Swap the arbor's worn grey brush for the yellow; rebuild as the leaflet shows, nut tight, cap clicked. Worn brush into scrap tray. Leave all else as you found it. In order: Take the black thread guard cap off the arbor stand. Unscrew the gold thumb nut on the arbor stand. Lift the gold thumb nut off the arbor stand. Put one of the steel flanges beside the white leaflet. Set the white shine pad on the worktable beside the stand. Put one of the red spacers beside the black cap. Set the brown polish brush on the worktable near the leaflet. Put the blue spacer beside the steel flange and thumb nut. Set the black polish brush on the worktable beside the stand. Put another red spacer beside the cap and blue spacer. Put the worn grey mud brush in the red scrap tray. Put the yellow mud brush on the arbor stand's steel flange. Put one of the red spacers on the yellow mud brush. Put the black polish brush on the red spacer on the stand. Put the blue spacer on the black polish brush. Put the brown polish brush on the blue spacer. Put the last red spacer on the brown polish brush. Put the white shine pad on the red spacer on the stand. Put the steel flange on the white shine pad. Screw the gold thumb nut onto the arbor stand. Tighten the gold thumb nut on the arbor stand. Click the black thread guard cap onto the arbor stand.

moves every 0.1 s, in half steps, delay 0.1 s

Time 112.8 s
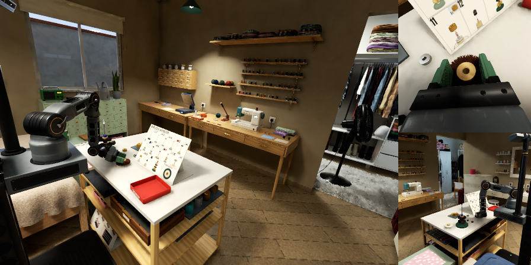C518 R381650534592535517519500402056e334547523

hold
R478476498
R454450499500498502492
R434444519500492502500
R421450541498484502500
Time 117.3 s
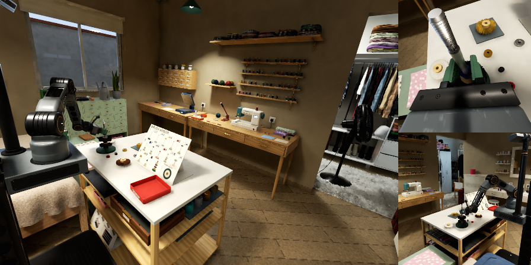C518 R325619587567541562568500426024e307528511

R500394500
R500396498
R500414500
R500436500
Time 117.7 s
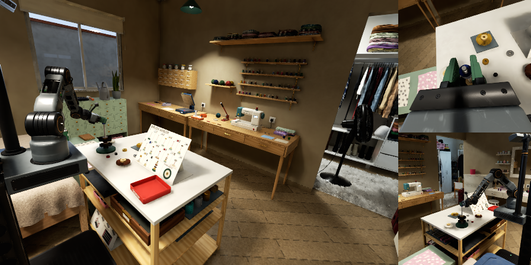C518 R325596587567542562568500426024e310514501

R500466500
hold
hold
hold
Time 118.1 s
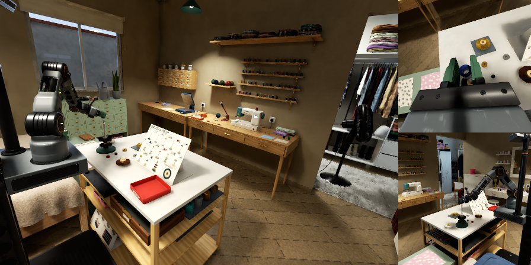C518 R325588587567541561568499426024e311509497

R524498478
R549502455
R565520449
R573544455
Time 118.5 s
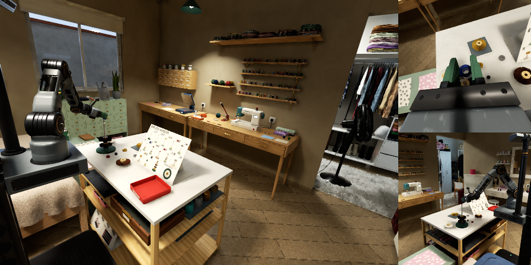C518 R332588581567541562568500426024e314506494

R572564471500502500500
R568578485
R562584495
R560588499
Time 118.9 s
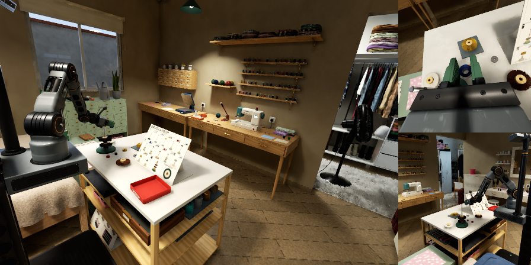C518 R347603575568541561567500426024e319509499

R558588501
R558588503
R556588503500502500500
R556588501
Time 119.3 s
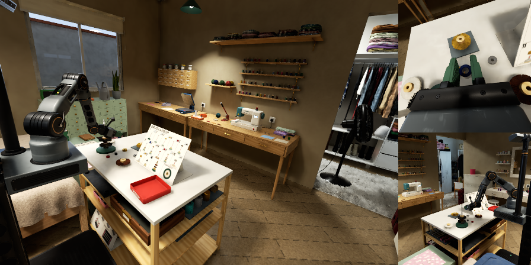C518 R360623575568541561567500426024e326522511

R556588501
R552590503
R536590502
R518586500
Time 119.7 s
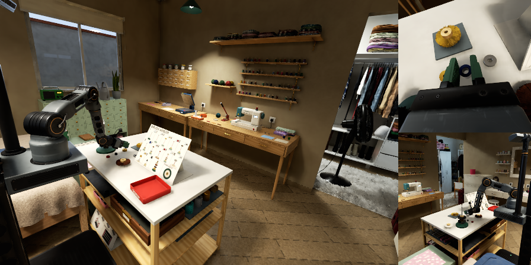C518 R372643575568541560566500425024e334539520

R506564500
R502538500
R500516500
R500504500
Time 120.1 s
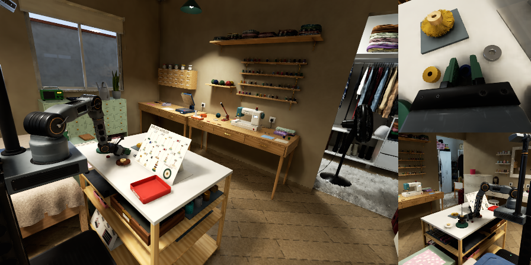C518 R374655575568541560566500425024e337553523

hold
hold
R500504500500500502520
hold
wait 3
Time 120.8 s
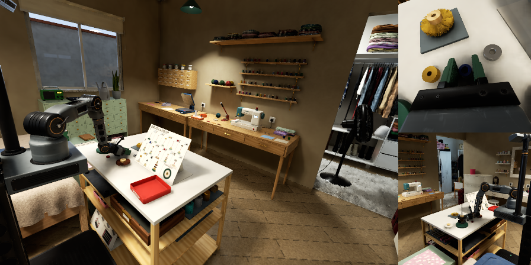C518 R374656575568542560566500425035e337553523

hold
hold
hold
R484476488
R468450476500500498516
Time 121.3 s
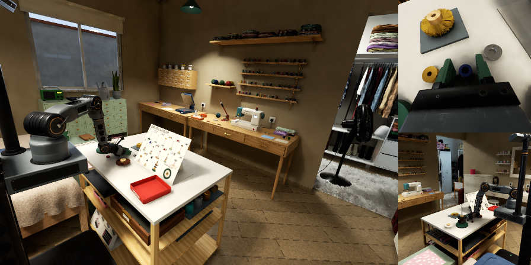C518 R374656575568542560566500425044e337553523

R446438475
R430440479
R420440481
R418442483502500498500
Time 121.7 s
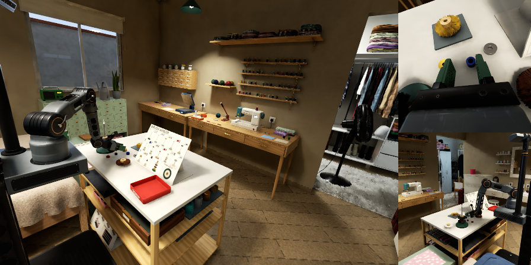C518 R362644570568541561567500425044e328540521

R418442483
R416442483
R416442483502500498500
R416444487
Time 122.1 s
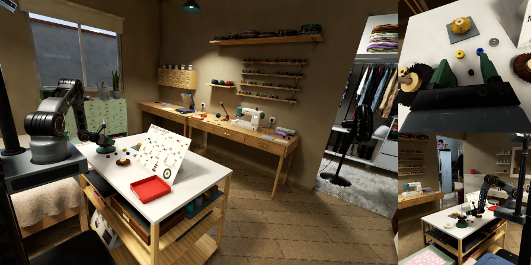C518 R344631567568540561567500425060e314529514

R416448499502498498500
R416454515
R431478545502500498500
R451502571502500498500
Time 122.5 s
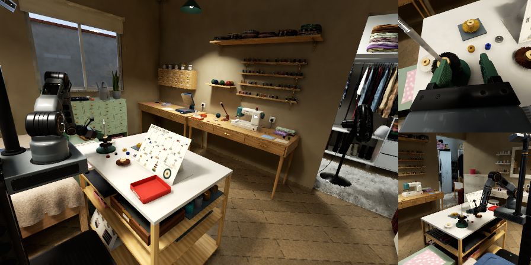C518 R325619566568538562567500426060e304522506

R475516570
R491518552502498498500
R500512528
R502506510
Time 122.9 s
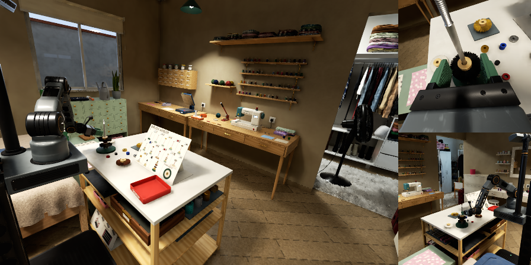C518 R319621580569536563567500426060e301530510

hold
hold
hold
hold
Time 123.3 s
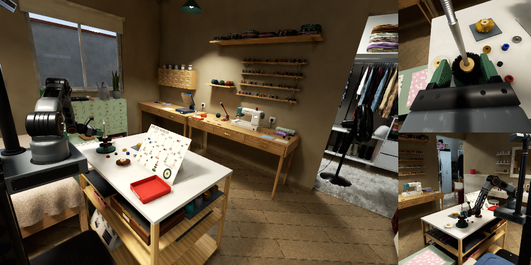C518 R319622582569536563568500427060e301531511

hold
R516516514
R530532528
R530538526
R520532516
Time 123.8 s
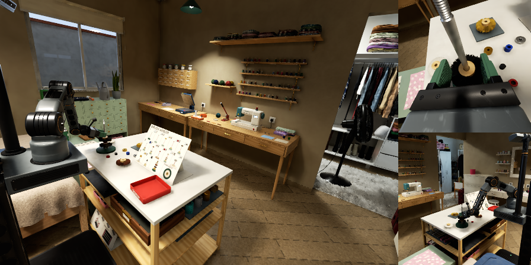C518 R323627586569536563568500426060e303534513

R508518508
hold
hold
R500500498500500500469
hold
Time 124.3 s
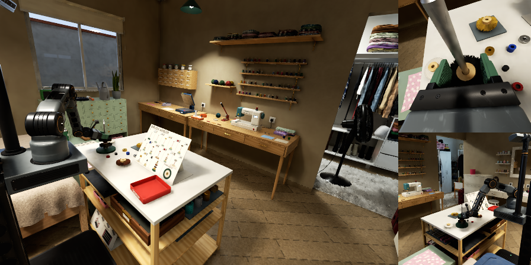C518 R325630587569536563568500426060e304538516

R500500500
hold
hold
hold
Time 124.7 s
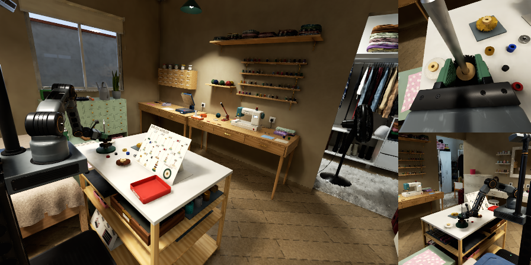C518 R325630587569535563568500426039e304538516

hold
hold
R500470500
R500436500
R500412500
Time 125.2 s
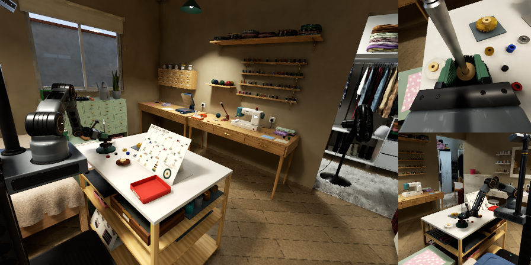C518 R325628587569535563568500427038e304536515

R502404500
R500400500
R500398498
R500398500
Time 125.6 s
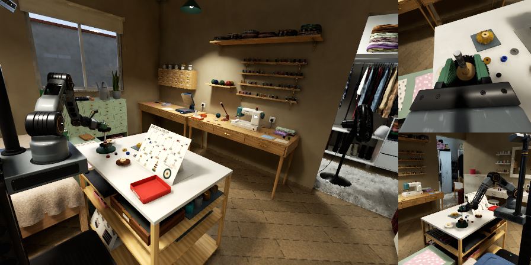C518 R325607587569536563568500427038e307521507

R500402500
R500420500
R500442500
R502468500
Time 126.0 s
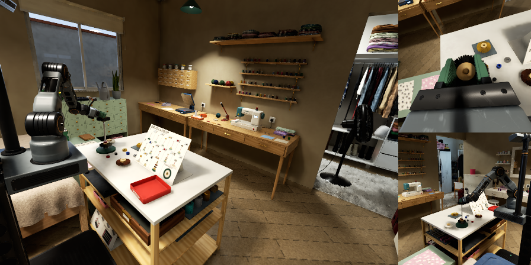C518 R325586587569536563568500427038e311510497

hold
R500500500
hold
R494500502
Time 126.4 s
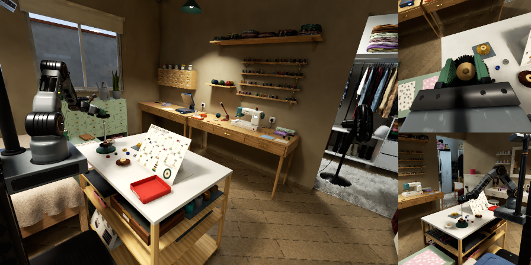C518 R325582587569536563568500426038e311508495

R468500504
R438500505
R412500507500498500500
R402506507500496500500
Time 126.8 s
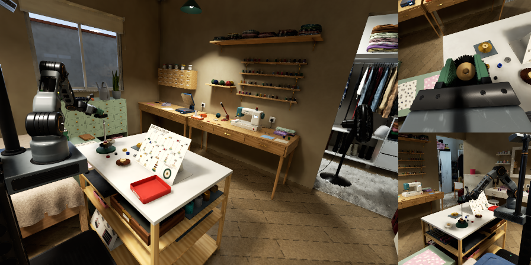C518 R318582588569536563568500426038e308510496

R412534507
R428564507500496500500
R450586505
R468596502
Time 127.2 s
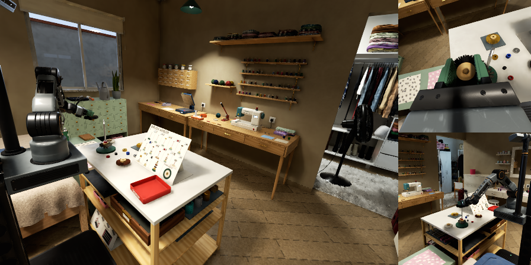C518 R298590590567536565569500428038e298519500

R480600502500496502500
R484602502
R486604502500496500500
R488604500
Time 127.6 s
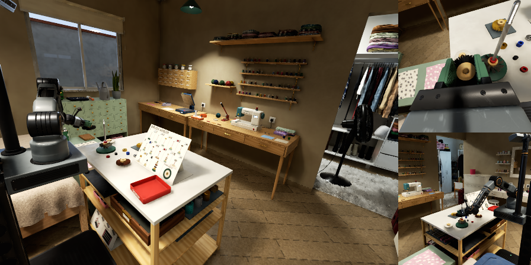C518 R293612590566536566571500429038e291533507

R488602500
R488602502500498500500
R492598500
R496588500
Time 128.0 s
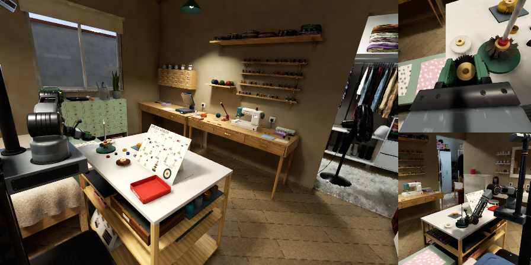C518 R290635591566535567571500430038e287552511

R498562500500498502500
R500538500
R500516500
hold
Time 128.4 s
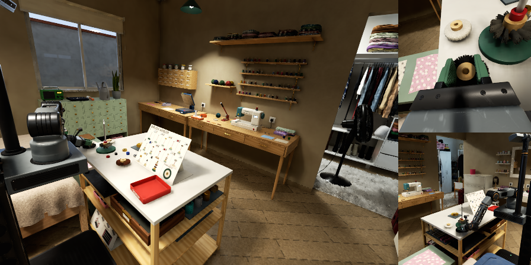C518 R289650591565536567572500431038e286566512

hold
R500502498500500500518
hold
hold
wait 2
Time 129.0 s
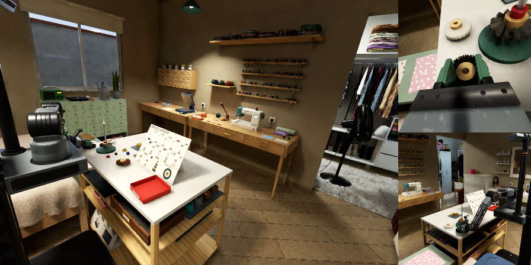C518 R289650591565535567572500431046e286566512

hold
hold
hold
R488478488
R482454476498500502492
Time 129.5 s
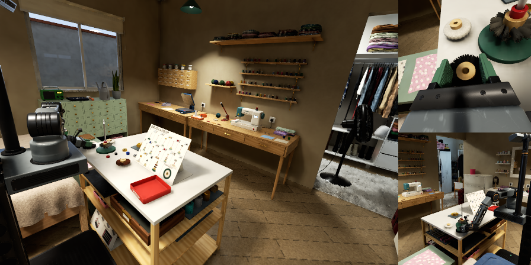C518 R289650590565536567572500431056e286566512

R508442472498502502500
R542446475498504502500
R572458483496506502500
R590468489496506502500
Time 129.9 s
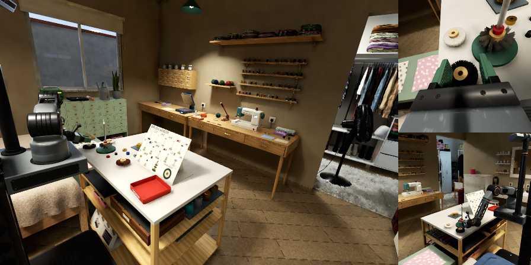C518 R293638584565538566571500430051e286552511

R596474493498506504500
R592476493498506504500
R574480493498504502500
R554486495498502500500
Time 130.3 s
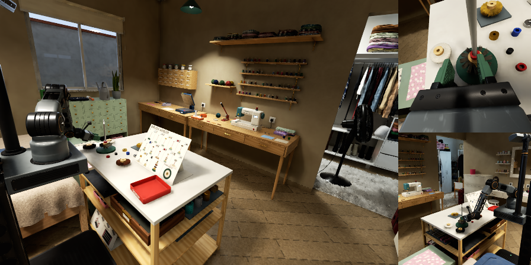C518 R313633582567541563568500427048e296539513

R530494498498502500500
R510498500
hold
hold
hold
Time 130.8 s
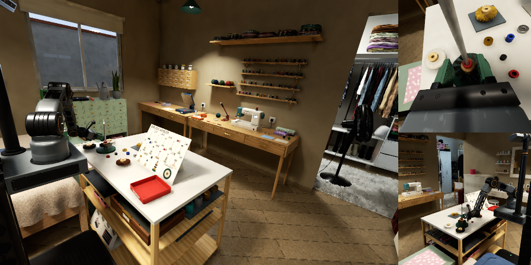C518 R319631582567541562568500426048e301536513

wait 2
R516514514
R532530526
R530536524
R520530516
